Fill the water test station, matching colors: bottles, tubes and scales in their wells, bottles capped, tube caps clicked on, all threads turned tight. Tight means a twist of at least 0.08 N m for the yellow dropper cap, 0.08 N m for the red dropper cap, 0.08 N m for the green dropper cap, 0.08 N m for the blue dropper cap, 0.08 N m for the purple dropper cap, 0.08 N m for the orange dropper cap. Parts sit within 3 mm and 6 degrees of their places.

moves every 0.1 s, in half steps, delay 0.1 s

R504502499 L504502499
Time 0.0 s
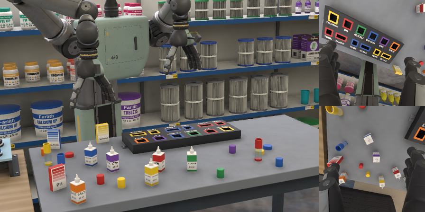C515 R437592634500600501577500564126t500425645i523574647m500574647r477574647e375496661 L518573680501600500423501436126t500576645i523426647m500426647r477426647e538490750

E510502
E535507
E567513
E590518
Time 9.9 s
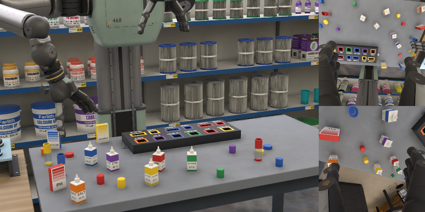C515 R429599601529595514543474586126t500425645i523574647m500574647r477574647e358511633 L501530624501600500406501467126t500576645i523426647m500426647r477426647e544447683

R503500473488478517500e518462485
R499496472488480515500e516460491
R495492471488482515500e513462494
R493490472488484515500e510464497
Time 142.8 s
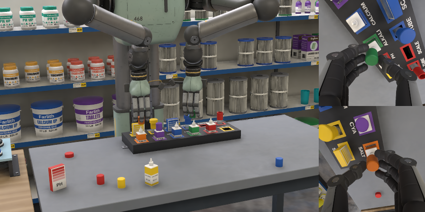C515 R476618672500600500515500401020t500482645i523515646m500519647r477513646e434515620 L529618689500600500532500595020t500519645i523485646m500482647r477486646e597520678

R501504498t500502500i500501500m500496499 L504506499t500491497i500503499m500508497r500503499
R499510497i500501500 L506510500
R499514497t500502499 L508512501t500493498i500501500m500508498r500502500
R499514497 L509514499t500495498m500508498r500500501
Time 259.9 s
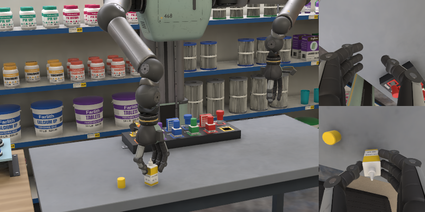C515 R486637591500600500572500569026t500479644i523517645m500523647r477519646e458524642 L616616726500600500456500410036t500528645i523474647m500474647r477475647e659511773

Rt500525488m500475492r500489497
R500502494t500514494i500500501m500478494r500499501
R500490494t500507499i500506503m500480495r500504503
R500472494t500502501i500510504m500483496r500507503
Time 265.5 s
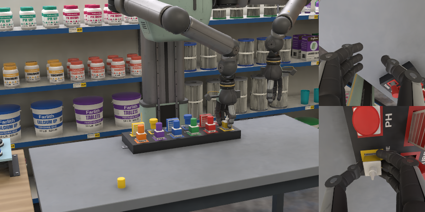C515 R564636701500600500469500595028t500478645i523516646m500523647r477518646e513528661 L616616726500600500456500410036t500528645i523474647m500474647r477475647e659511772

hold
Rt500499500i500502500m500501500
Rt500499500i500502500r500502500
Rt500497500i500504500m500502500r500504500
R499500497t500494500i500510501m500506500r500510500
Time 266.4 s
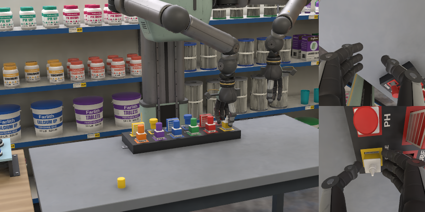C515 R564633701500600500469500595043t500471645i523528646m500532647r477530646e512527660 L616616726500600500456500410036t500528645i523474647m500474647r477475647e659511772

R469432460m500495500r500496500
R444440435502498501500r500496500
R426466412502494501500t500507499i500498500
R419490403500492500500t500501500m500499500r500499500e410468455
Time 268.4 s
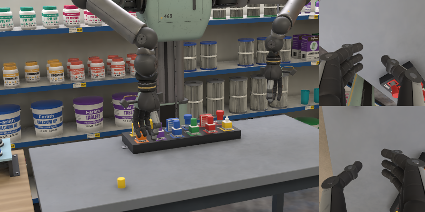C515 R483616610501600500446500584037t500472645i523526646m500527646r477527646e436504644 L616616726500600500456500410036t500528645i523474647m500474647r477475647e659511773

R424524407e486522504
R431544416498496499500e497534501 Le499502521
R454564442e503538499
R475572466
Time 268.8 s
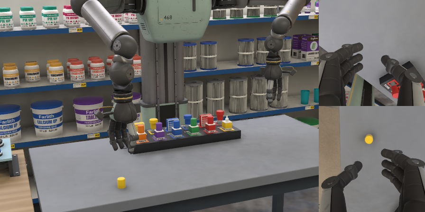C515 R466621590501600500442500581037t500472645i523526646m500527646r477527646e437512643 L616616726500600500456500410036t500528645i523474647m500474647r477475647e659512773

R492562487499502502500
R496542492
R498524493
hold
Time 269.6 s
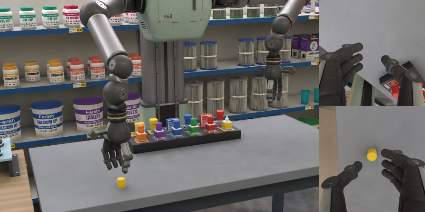C515 R463633586500600499442501582037t500472645i523526646m500527646r477527646e443521643 L616616726500600500456500410036t500528645i523474647m500474647r477475647e659511773

R502544494
R500554494t500502500i500499500m500499500r500499500
R500548494t500505500i500495500m500495500r500495500
R498536493t500509500i500492500m500492500r500492500
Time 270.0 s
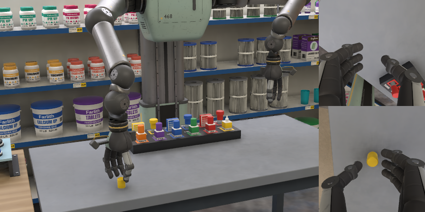C515 R463642587500600500442500582037t500472645i523526646m500527646r477527646e447527643 L616616726500600500456500410036t500528645i523474647m500474647r477475647e659511773

R500522494t500505500i500495500m500490500r500490500
Rt500505500i500495500m500495500r500496500
Rt500504500i500496500m500496500r500496500
Rt500515495i500493498m500494498r500495498
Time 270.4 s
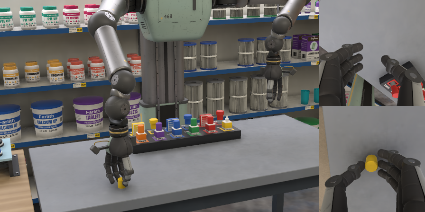C515 R463645587500600499442501582022t500479645i523519646m500519647r477518646e449530644 L616616726500600500456500410036t500528645i523474647m500474647r477475647e659511773

Rt500527487i500487495m500486495r500487495
R498504493t500530483i500485494m500482493r500485494
R498494493t500521489i500491497m500481493r500491497
R500478494t500513495m500480494
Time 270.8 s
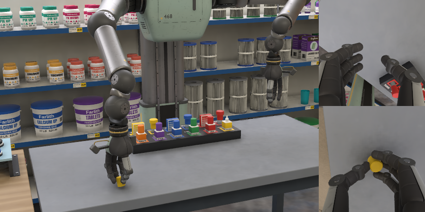C515 R463644587500600499442501582017t500491640i523506642m500525648r477506642e449530644 L616616726500600500456500410036t500528645i523474647m500474647r477475647e659511773

R499452496t500505500i500502502m500479494r500502502
R501428496t500501501i500504502m500481494r500504502
R504406501t500499501i500506503m500484495r500506503
R515398513502496501500t500499500i500506502m500486496r500506502
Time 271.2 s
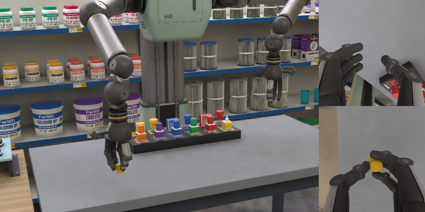C515 R464627587500600499442501582018t500487643i523508643m500523648r477508643e440517643 L616616726500600500456500410036t500528645i523474647m500474647r477475647e659511773

R539418541502484501500t500499500i500506502m500489497r500506502
R566448568502468501500t500499501m500491498r500505502
R579478584502450501500i500504501m500493498e465452511
R586496590500434500500t500501500i500502501m500491498
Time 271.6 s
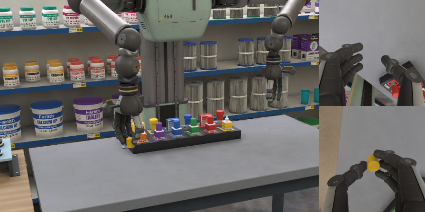C515 R474614598500600499429501570020t500483645i523513645m500520647r477513646e434507644 L616616726500600500456500410036t500528645i523474647m500474647r477475647e659511773

R586504594502428501500m500494498
R583504593502428501500t500502499i500501501m500495499r500501500
R584506594502426501500t500502499i500501500m500496499
R583506591502428501500i500501500r500502500
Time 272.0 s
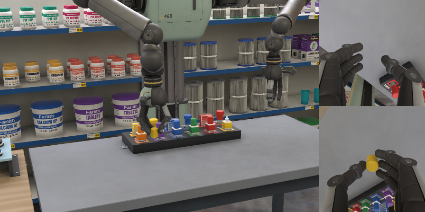C515 R492614620500600499403500523020t500481645i523515646m500519647r477515646e437503644 L616616726500600500456500410036t500528645i523474647m500474647r477475647e659511773

R583504591500428500500t500502499
R586504594500426500500t500503499m500495498r500501500e562482491
R585504594502428501500t500505499i500499500m500493498r500499500e572482493
R585504594502428501500t500507497i500498499r500497499e582486496
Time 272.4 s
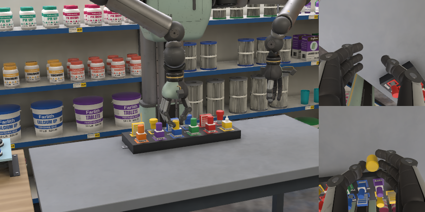C515 R513614644500600499408500461020t500481645i523515646m500519647r477516646e454500641 L616616726500600500456500410036t500528645i523474647m500474647r477475647e659511773

R585504594500428500500t500508497i500497499m500492497e589490500
R581504593500428500500t500507497i500498499e595492507
R581504593503428499500t500505498i500499500e604492516
R585504594503428499500m500491497e612492525
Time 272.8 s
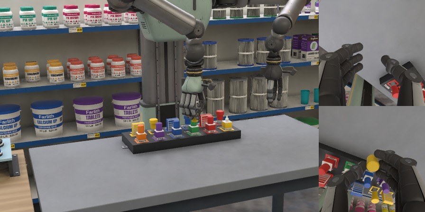C515 R530614663500600499437499422019t500483644i523513645m500520647r477514645e471499641 L616616726500600500456500410036t500528645i523474647m500474647r477475647e659511773

R585504594500428500500t500506498i500499500m500490497r500499500e614496532
R583504593500428500500t500507498e616498543
R583504593503430499500
R578506589503438499500
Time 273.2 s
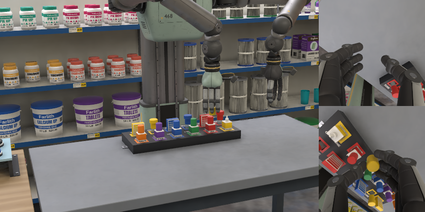C515 R548614684500600500488500401019t500483644i523513645m500519647r477513645e495499648 L616616726500600500456500410036t500528645i523474647m500474647r477475647e659511773

R566510575500456500500t500506499m500492498
R552514558500474500500t500504499e570520549
R533520534501488498500i500501500m500493498r500501500e539532528
R516524516t500502499m500493498e519534513
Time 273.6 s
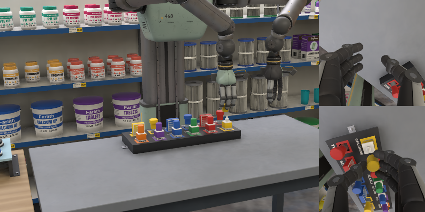C515 R562616700500600500518500402019t500483645i523512645m500520647r477513645e513502659 L617616726500600500456500410036t500528645i523474647m500474647r477475647e659511772

R504516501i500502501r500502501e510518508
Rt500501500i500502501m500495499r500502501e509502510
R499504496
R501504498500500500500
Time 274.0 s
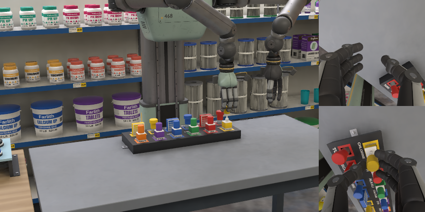C515 R563618701500600500519500402020t500482645i523514646m500520647r477514646e515506660 L616616726500600500456500410036t500528645i523474647m500474647r477475647e659511772

Ri500501500r500501500
R501512498t500502499e508510507
R501520498i500501500m500496499r500501500e507528504
R499524497e503532503
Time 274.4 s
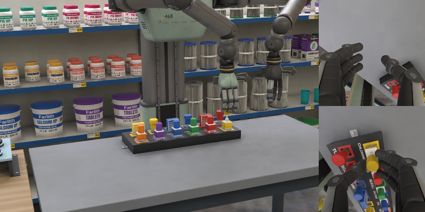C515 R564620701500600500519500402020t500481645i523515646m500519647r477515646e515510659 L616616726500600500456500410036t500528645i523474647m500474647r477475647e659511772

R499526497e506524506
R499524497t500504499i500499500m500494498r500499500e511520510
R501518498t500506498i500498499m500492497r500498499
R501514498t500513495i500494498m500489496r500494498
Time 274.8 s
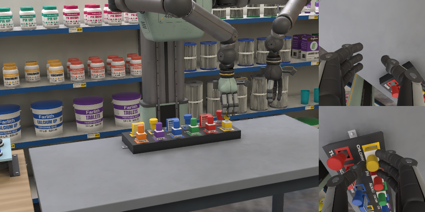C515 R563624701500600500519500402020t500481645i523515646m500519647r477515646e515514660 L616616726500600500456500410036t500528645i523474647m500474647r477475647e659511772

R499512497t500520492i500491497m500485495r500491497
Rt500520491
R499506496500506500500t500517492m500483494
R499506497500532500500t500513494m500484495
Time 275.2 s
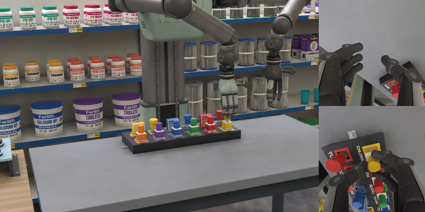C515 R564625701501600500517500401017t500487643i523507643m500522647r477507643e515515660 L616616726500600500456500410036t500528645i523474647m500474647r477475647e659511772

R500506500502562501500t500509497i500501501m500485496r500501501
R500506500502590501500t500507498i500502501m500485496r500502501
R499506497502608501500t500506498i500503501m500486496r500503501
R499506496502614501500t500505498i500503501m500487497
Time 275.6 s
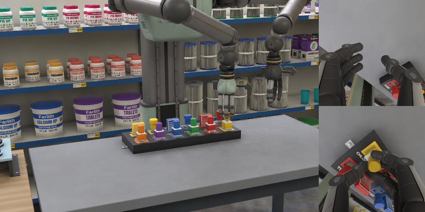C515 R564625702500600500466500406018t500486644i523507644m500522647r477508644e513519659 L616616726500600500456500410036t500528645i523474647m500474647r477475647e659511772

R499506496500618500500t500504498i500503501m500488497r500503501
R499506496500614500500t500504499m500489497e501518504
R499506496503616499500m500487497e504510506
R499506496503616499500t500507498m500486496e505500504
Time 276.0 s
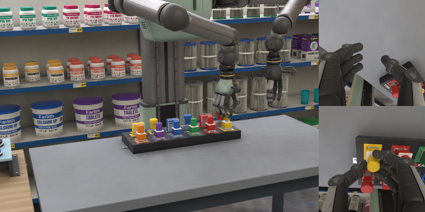C515 R564625702500600500406500465019t500484645i523510645m500520647r477511645e511526659 L616616726500600500456500410036t500528645i523474647m500474647r477475647e659511772

R499506496502618501500
R499506497502616501500m500490497e508502507
R499506497500616500500t500507497e507498504
R497508497500616500500m500491497e511494506
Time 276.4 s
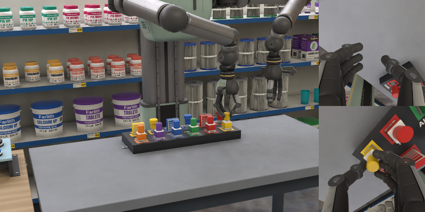C515 R564625701500600500413500550018t500483645i523511645m500519647r477511645e510527659 L616616726500600500456500410036t500528645i523474647m500474647r477475647e659511772

R497506497502616501500t500506498i500501500r500501500e503504503
R497506497502616501500t500507498m500489497e505500504
R497506497500618500500t500509497i500499500m500488496r500499500e507496504
R497506497500618500500t500511496i500498499m500487496e509494505
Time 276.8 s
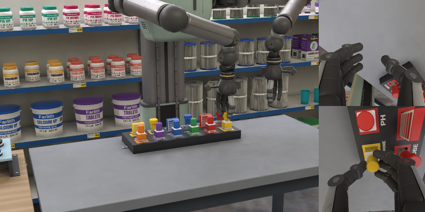C515 R564626701500600500483500599019t500483645i523511645m500519647r477511645e510527658 L616616726500600500456500410036t500528645i523474647m500474647r477475647e659511772

R498506499503614499500r500498499e506506506
R498506499503616499500e505500504
R498506499502618501500t500510497e508504507
R499506497502616501500e508504507
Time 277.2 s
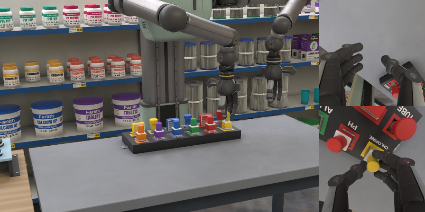C515 R563626701500600500572500569018t500484645i523509644m500519647r477509644e510527658 L616616726500600500456500410036t500528645i523474647m500474647r477475647e659511772

R498506499500616500500e507498504
R499506497500616500500e510500508
R501506498502614501500t500507497m500490497e504508506
R500506500503600499500t500502499m500496499e507498504
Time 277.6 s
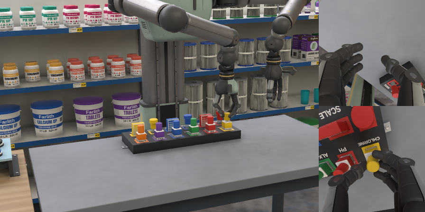C515 R563626702500600500600500499018t500484645i523509644m500519647r477509644e510527658 L616616726500600500456500410036t500528645i523474647m500474647r477475647e659511772

R501506498500578500500t500499500m500501500
R501506498500544500500i500501500r500501500
R501506498500514500500t500499500i500502500m500501500r500502500
Rt500499500
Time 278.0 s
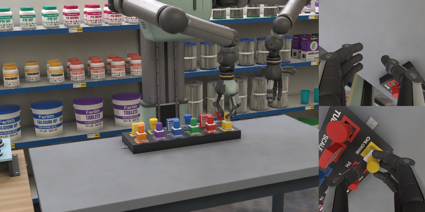C515 R563626702500600500589500454021t500482645i523510644m500521647r477510644e510528659 L616616726500600500456500410036t500528645i523474647m500474647r477475647e659511772

Rt500497500i500504500m500503500r500504500
Rt500492499i500509501m500506499r500509501
Rt500490500i500512502m500507500r500512502
Rt500493500i500511502m500504500r500511502
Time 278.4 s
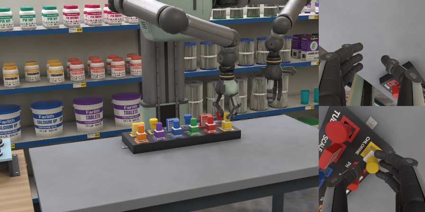C515 R563626702500600500589500454032t500476645i523517645m500526647r477517645e510528659 L616616726500600500456500410036t500528645i523474647m500474647r477475647e659511772

Rm500501500
R499502497500488500500i500504501m500498500r500504501
R499502497500460500500
R501502498500428500500e517472506
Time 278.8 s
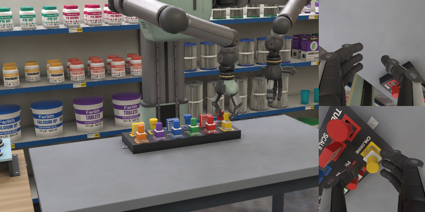C515 R563626702500600500592500461036t500473645i523524646m500527647r477524646e510528659 L616616726500600500456500410036t500528645i523474647m500474647r477475647e659511772

R501502496500402500500i500501500r500501500
R501500496500388500500
R501500498500384500500e524454510
R501502498500386500500
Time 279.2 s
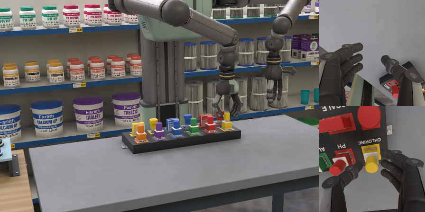C515 R564626702500600500594500535035t500473645i523525647m500526647r477525646e512522659 L616616726500600500456500410036t500528645i523474647m500474647r477475647e659511772

R499504497499388502500e521474513
R499502497499388502500e510492508
R499502496500388500500e503504503
R499504496500388500500e505496504
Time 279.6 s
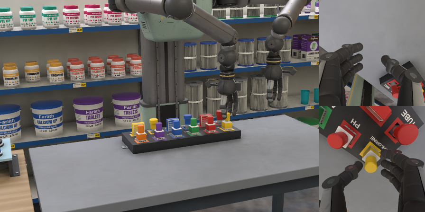C515 R564626702500600500535500594035t500473645i523525647m500526647r477525646e515516660 L616616726500600500456500410036t500528645i523474647m500474647r477475647e659511772

R501504498500388500500e510494508
R501502498500388500500e508500507
R501502498500390500500e510494508
R499504497498388499500e510496508
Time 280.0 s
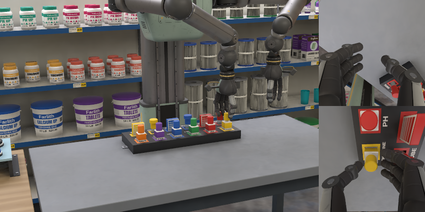C515 R564626702500600500444500583035t500473645i523525647m500526647r477525646e515516660 L616616726500600500456500410036t500528645i523474647m500474647r477475647e659511772

R499504497498390499500e510492508
R499502496500390500500e505494504
R499502496500390500500e510496508
R499504497500390500500e510496508
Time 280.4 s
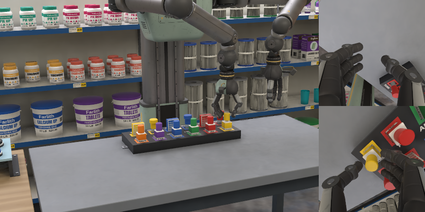C515 R564626702500600500403500523035t500473645i523525647m500526647r477525646e515515660 L616616726500600500456500410036t500528645i523474647m500474647r477475647e659511772

R499502497500388500500e503506503
R501502498500388500500
R501504498498388499500e508498507
R499504497498390499500e508498507
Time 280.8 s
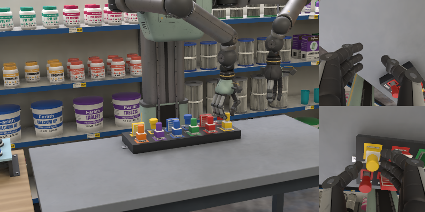C515 R564626701500600500419500442035t500473645i523525647m500526647r477525646e515514660 L616616726500600500456500410036t500528645i523474647m500474647r477475647e659511772

R499504497500390500500t500504500i500497500m500496500r500497500e510492508
R499502496500390500500t500507500i500493500m500492500r500493500e510498508
R499502497500394500500t500510500i500490500m500493500r500490500e503508503
R499502497500410500500t500505500i500495500m500494500r500495500e503506503
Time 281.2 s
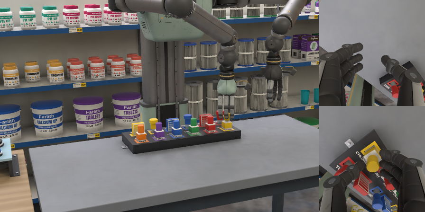C515 R564626702500600500498500400024t500478645i523520647m500520647r477520647e515515660 L616616726500600500456500410036t500528645i523474647m500474647r477475647e659511772

R499504497500450500500t500505500i500495500m500494500r500495500
R501504498500514500500t500504499i500499500m500496499r500499500
R500502500500568500500t500513495i500494498m500492497r500494498
R501504498502598501500t500518492i500492497m500489496r500492497
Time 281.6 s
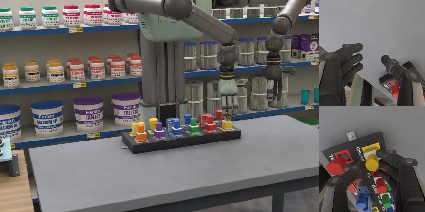C515 R564626702500600500504500400020t500481645i523516647m500519647r477516647e515516660 L616616726500600500456500410036t500528645i523474647m500474647r477475647e659511772

R501504496502612501500t500518491i500492496m500488495
R501504496500616500500t500516492i500494497m500485494r500494497e497526503
R501502496500614500500t500515493i500495498m500481493r500496498
R499502496501616498500t500516493i500495499m500479493r500496499
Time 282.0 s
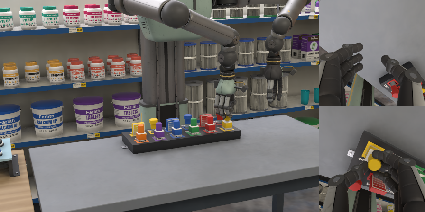C515 R564626702500600500428500430017t500487642i523509643m500521647r477508643e512523659 L616616726500600500456500410036t500528645i523474647m500474647r477475647e659511772

R501504496501618498500t500517493i500495499m500478492r500496499e499520504
R501504496502616501500t500516493e508504507
R499504496502616501500t500515494r500499500e507500504
R497504497500618500500t500513495i500498500m500482495r500501501e507498504
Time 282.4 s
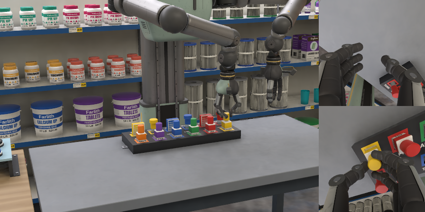C515 R564626702500600500401500512016t500487643i523508644m500521647r477504642e510527659 L616616726500600500456500410036t500528645i523474647m500474647r477475647e659511772

R497502497500618500500t500511496i500499500m500485496r500502502e505500504
R497504495500616500500t500509497i500500501m500486496r500503502e509492505
R496504494500616500500t500506497i500501500m500487496r500504501e505500504
R497504497502616501500t500503499i500503501m500489497r500505502e507498504
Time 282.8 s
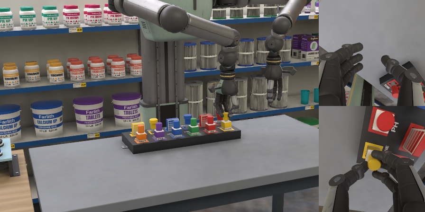C515 R564626701500600499456501590017t500486644i523508645m500521648r477507644e510527659 L616616726500600500456500410036t500528645i523474647m500474647r477475647e659511772

R497504497503618499500t500501499i500504501m500490497r500505501e503504503
R497504497501616498500t500501500r500504501e505500504
R498504499500618500500t500501500m500489497e508504507
R498504499502618501500t500505498i500499500m500489496r500500501e509496505
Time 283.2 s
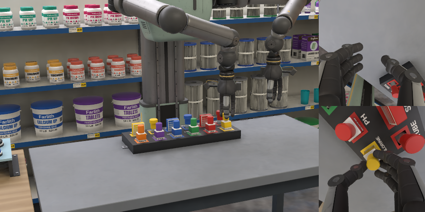C515 R563626701500600499533501595018t500484645i523512645m500519647r477512645e510528658 L616616726500600500456500410036t500528645i523474647m500474647r477475647e659511772

R500504500503616499500t500509496i500498499m500488496r500498499e505500504
R500504500502618501500m500490496e510500508
R499504502502618501500t500506498m500495498r500499499e512498508
R499504502501616498500t500500501i500501501m500499500r500501501e507498504
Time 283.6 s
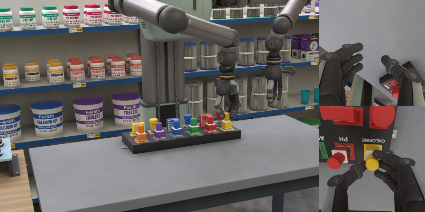C515 R563626701499600500594501535017t500483644i523510645m500518647r477510645e510528658 L616616726500600500456500410036t500528645i523474647m500474647r477475647e659511772

R499504502501610498500t500498501i500502501m500499500r500503501e509494505
R500504500502594501500i500503501m500500499e511494506
R500504500502552501500t500498500m500501500r500503500
R501502498500488500500i500503500
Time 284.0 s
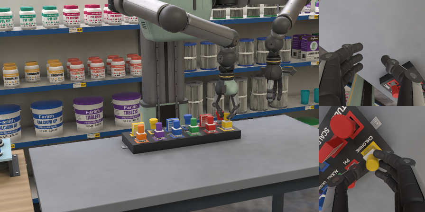C515 R563626702499600500592501462021t500481645i523512646m500520647r477513645e510527659 L616616726500600500456500410036t500528645i523474647m500474647r477475647e659511772

R501502496500434500500t500495499i500505500m500504500r500505500
R501504496500404500500t500492500i500510501m500507500r500510501
R501504496500390500500t500493500i500510501m500506499r500510501
R501502496500386500500i500508501m500503500r500508501
